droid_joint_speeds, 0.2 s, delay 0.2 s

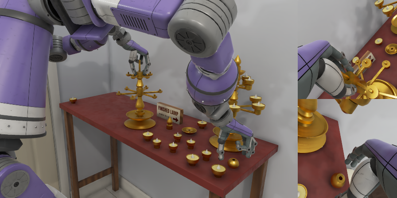R joints -35 79 11 106 13 -44 102, 318 -528 48, 2 -2 -100, 69 -72 2, 71, tips 15 5 124, 23 89 126, 6 92 125, -10 41 66. L joints 78 16 -63 109 37 -85 39, 470 -82 242, 1 0 -100, -81 59 -1, 24, tips 15 -27 125, 25 -66 126, 6 -66 125, -10 -43 56. Torso joints 465. Base. Camera -407 -649 431, 82 49 -29, 51 -86 1

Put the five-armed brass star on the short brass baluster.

[0.40, -0.30, -0.24, -0.17, -0.03, 0.00, -0.31, 0.46, 0.002, 0.025, 0.000, 0.000, -0.013, 0.000, 0.000, -0.012, -0.002, 0.000, 0.000, 0.000, 0.19, -0.06, 0.14, 0.05, 0.20, -0.23, 0.02, 0.50, 0.000, 0.025, 0.000, -0.005, -0.033, 0.000, 0.003, -0.028, 0.001, 0.000, 0.011, 0.024, 0.002, 0.000, 0.000, 0.00]
